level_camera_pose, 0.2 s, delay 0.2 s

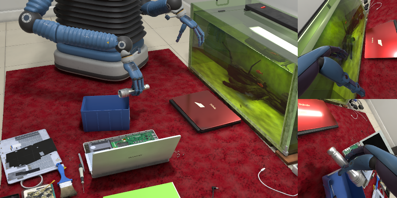R -89 886 1642, -13 98 12, 60 17 -78, 27, tips 15 23 145, 23 65 143, 6 64 143, -10 64 138. L 213 775 2001, 0 100 0, -89 0 45, 116, tips 15 27 139, 23 -111 142, 6 -111 142, -11 -112 137. Camera 1067, -1 50 87, 100 2 0
R478721660487598512560517422027t500500500i500500500m500500500r500500500 L553694750500600500411500545116t500500500i500500500m500500500r500500500

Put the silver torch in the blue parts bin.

R456720658489598518538521410012t500516499i499486495m501492497r500495498
